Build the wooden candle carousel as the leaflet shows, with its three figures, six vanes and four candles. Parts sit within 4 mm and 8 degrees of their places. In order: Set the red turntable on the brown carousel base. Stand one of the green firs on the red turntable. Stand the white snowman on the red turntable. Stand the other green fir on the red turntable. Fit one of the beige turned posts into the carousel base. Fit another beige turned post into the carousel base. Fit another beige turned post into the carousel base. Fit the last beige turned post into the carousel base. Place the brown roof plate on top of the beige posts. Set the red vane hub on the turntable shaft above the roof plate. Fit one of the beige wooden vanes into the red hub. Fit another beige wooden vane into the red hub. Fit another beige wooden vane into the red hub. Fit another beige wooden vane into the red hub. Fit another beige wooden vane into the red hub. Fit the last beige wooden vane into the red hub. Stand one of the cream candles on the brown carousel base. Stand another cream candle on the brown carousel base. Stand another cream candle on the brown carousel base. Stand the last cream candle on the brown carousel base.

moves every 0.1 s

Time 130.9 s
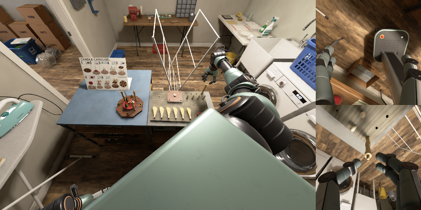C555 R604650413515598514433500574029t500477645i512522646m488522647e589582326 L421667226496600498581504558126t500575645i512426647m488426647e466618161

R499498498
hold
hold
R500498498
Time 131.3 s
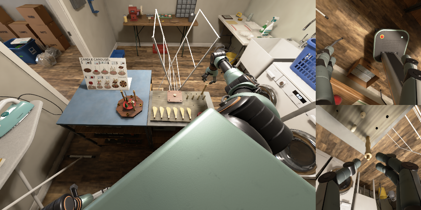C555 R604650413515598514433500574029t500477645i512522646m488522647e590582326 L421667226496600498581504558126t500575645i512426647m488426647e466618161

hold
R500499499
R501503499
R501509500
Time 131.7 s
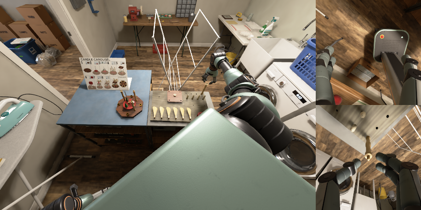C555 R605651413515598514433500574029t500477645i512522646m488522647e589582326 L421667226496600498581504558126t500575645i512426647m488426647e466618161

R502515501
R503519501
R503517501
R502511501
